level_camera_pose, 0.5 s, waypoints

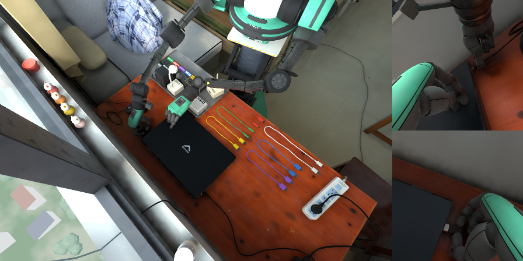R -273 875 386, 31 93 -20, -74 10 -67, 3, tips 15 34 107, 18 59 108, 6 45 63, -10 43 56, -22 41 51. L -149 842 436, -31 90 -31, 64 44 64, 0, tips 13 -61 119, 24 -44 120, 4 -43 119, -13 -51 122, -28 -88 110. Base. Camera 878, -3 91 41, 100 3 0
R432719347531593480426510433003t500500500i500500500m500500500r500500500l500500500 L463710359469590469564544564000t500500500i500500500m500500500r500500500l500500500 B500500500

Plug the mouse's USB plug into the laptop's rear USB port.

R434719345530593479425509434000t508529478i508471475l500500501 L463714358470590470564543564000t497515504i502496501m497492505r500499500l501497499
